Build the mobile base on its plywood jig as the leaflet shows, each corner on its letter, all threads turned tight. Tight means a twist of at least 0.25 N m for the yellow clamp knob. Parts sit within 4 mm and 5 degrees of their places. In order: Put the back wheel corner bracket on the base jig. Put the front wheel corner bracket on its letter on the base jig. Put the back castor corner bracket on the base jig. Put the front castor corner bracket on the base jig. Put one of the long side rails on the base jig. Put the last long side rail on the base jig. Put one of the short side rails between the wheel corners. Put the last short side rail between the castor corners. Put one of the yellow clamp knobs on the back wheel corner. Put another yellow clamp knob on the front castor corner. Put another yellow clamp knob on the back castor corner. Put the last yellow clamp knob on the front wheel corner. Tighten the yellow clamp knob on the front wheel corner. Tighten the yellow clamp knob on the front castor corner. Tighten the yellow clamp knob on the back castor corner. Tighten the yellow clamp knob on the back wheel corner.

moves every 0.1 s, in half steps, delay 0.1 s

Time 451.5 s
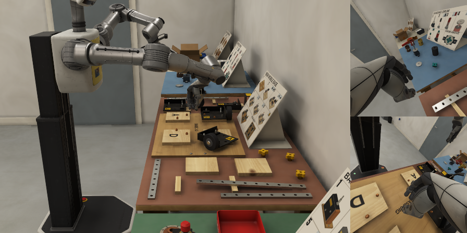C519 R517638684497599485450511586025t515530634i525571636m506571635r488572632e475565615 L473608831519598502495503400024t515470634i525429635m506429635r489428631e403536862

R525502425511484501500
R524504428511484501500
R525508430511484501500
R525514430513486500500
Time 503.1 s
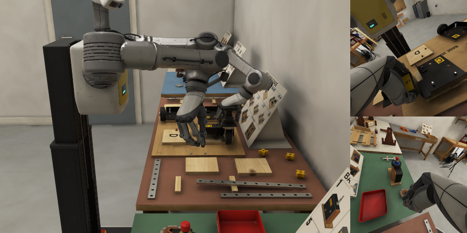C519 R514608507528596495436515425000t518545634i526555636m506556634r489555631e451537481 L551641635499599513600501500038t514479633i524420635m507429635r489424631e530564688

L498508501504500501500t501471493
L496508501t501472493
L496506501t501472493
L497504503t501471493
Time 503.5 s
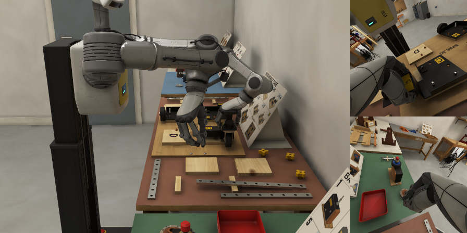C519 R514608507528596495436515425000t518545634i526555636m506556634r489555631e451537481 L551644635498599515600502500038t514479633i524420635m507429635r489424631e530567686

L497502503t501472493
Lt501472493
L495496506502502501500t501472493
Lt501472493i500512498
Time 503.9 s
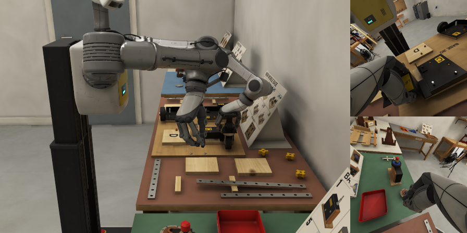C519 R514608507528596495436515425000t518545634i526555636m506556634r489555631e451537481 L551647634498599516600502500038t514479633i524421635m507429635r489424631e530568685

Lt501472493
Lt501472493
Lt501472493
Lt501472493
Lt501472493
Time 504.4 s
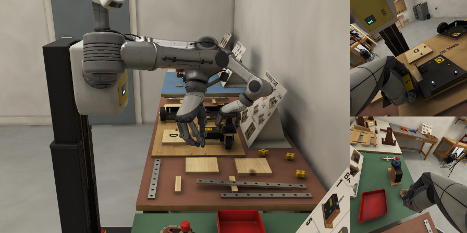C519 R514608507528596495436515425000t518545634i526555636m506556634r489555631e452537481 L551647634498599516600502500037t514478633i524421635m507429635r489424631e530569685

Lt500472493
L499492502t500472493
L499490502t500473493
L499490502t500473493
L501488504t500473493
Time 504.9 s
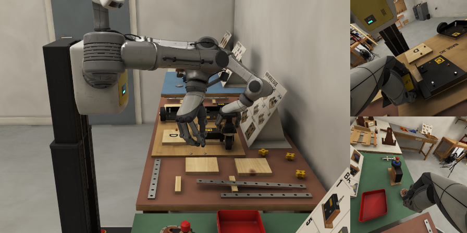C519 R514608508527596495436514425000t518545634i526555636m506556634r489555631e452537481 L551647635498599516600502500037t514478633i524421635m507429635r489424631e530569685

L499488504t500473493
L498488507t500473493
L496488507t500473493
L494490508t500473493
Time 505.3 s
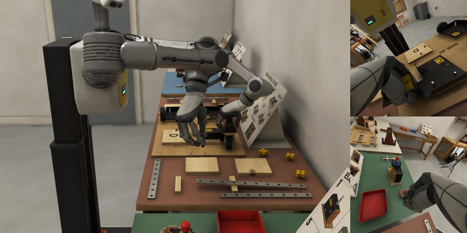C519 R514608507528596495436515425000t518545634i526555636m506556634r489555631e451537481 L552647635498599515600502500037t514478633i524420635m507429635r489424631e530569685

L491490505t500473493
L490490503t500473493
L492490500t500473493
L495490497t500473493
